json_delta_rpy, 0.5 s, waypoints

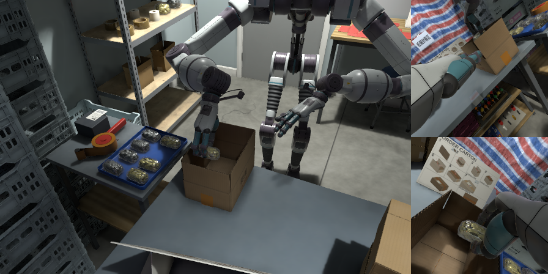R 869 -248 189, 20 -3 -98, 97 -12 20, 39, tips 22 28 153, 30 86 154, 6 88 154. L 590 49 100, 32 -15 -94, -78 52 -35, 35, tips 72 -128 92, 38 -177 120, 6 -189 126. Base. Camera 1673 34 913, -74 -26 -62, -29 96 -5

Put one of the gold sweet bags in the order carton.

{"right": {"position": {"x": 11.6, "y": -0.9, "z": -122.3}, "rotation": {"roll": 0.1, "pitch": -0.2, "yaw": 0.0}, "grip": 0.20, "thumb": {"thumb_x": 0.5, "thumb_y": 7.0, "thumb_z": -1.0}, "index": {"index_x": -0.5, "index_y": -5.0, "index_z": -1.0}, "middle": {"middle_x": 0.0, "middle_y": -2.5, "middle_z": -0.5}}, "left": {"position": {"x": -0.4, "y": 0.2, "z": 0.2}, "thumb": {"thumb_x": 0.4, "thumb_y": -0.2, "thumb_z": -0.3}, "index": {"index_x": 0.1, "index_y": 0.0, "index_z": -0.1}, "middle": {"middle_x": -0.1, "middle_y": 0.4, "middle_z": 0.4}}, "base": {"forward": 0.0, "left": -0.2, "turn_left": 0.0}}
